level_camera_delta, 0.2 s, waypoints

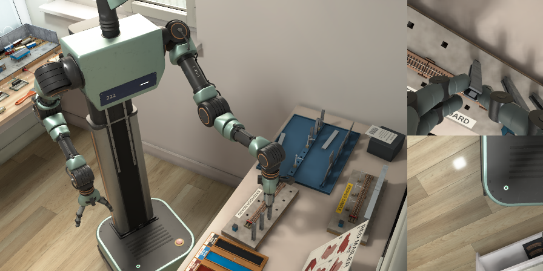R -518 1469 1265, 0 100 0, 81 0 58, 126, tips 0 -75 146, 12 74 147, -12 74 147. L 184 1241 1108, 2 100 3, -15 3 -99, 8, tips 0 9 144, 12 -12 145, -12 -19 147. Base. Camera 2139, -3 64 77, 100 4 0

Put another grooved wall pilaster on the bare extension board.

R500500500 L500503500500500500492t500495498i500507497m500500500 B500500500
